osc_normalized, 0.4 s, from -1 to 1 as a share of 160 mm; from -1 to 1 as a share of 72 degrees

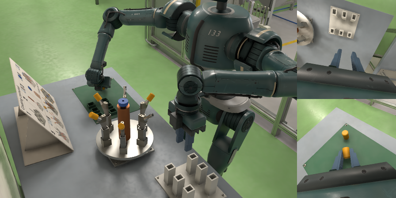R 316 -466 32, -47 -50 -72, -73 69 0, 21. L 471 299 293, 0 1 -100, 11 99 1, 31. Base. Camera 945 751 895, -50 -65 -57, -80 60 1

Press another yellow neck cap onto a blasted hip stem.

[0.019, 0.183, 0.450, 0.058, -0.045, 0.116, 0.99, 0.000, 0.000, 0.000, 0.000, 0.000, 0.000, 0.44, 0.000, 0.000, 0.000]
